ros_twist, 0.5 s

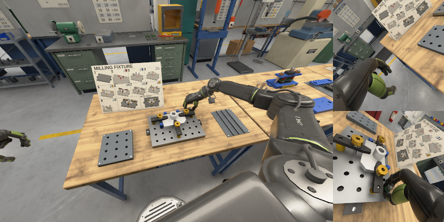R 516 -371 44, 0 1 -100, 57 82 1, 11, tips 14 34 124, 25 61 126, 6 59 125, -10 43 56, -22 42 51. L 486 406 164, -1 0 -100, -91 42 1, 39, tips 15 -20 124, 24 -74 125, 6 -74 125, -10 -40 66, -21 -39 59. Base. Head -23 46. Camera 97 -32 575, 64 -27 -72, -39 -92 0

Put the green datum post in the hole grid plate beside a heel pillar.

right_twist: {linear: {x: 0.000, y: 0.000, z: 0.000}, angular: {x: 0.00, y: 0.00, z: 0.00}}
right_gripper: {position: 0.018}
right_thumb: {thumb_x: -0.008, thumb_y: -0.049, thumb_z: 0.015}
right_index: {index_x: 0.007, index_y: 0.035, index_z: 0.009}
right_middle: {middle_x: 0.001, middle_y: 0.024, middle_z: 0.006}
right_ring: {ring_x: 0.000, ring_y: 0.000, ring_z: 0.000}
right_little: {little_x: 0.000, little_y: 0.000, little_z: 0.000}
left_twist: {linear: {x: 0.000, y: 0.000, z: 0.000}, angular: {x: 0.00, y: 0.00, z: 0.00}}
left_gripper: {position: 0.039}
left_thumb: {thumb_x: 0.000, thumb_y: 0.000, thumb_z: 0.000}
left_index: {index_x: 0.000, index_y: 0.000, index_z: 0.000}
left_middle: {middle_x: 0.000, middle_y: 0.000, middle_z: 0.000}
left_ring: {ring_x: 0.000, ring_y: 0.000, ring_z: 0.000}
left_little: {little_x: 0.000, little_y: 0.000, little_z: 0.000}
cmd_vel: {linear: {x: 0.000, y: 0.000}, angular: {z: 0.000}}
head: {pan: 0.00, tilt: 0.00}
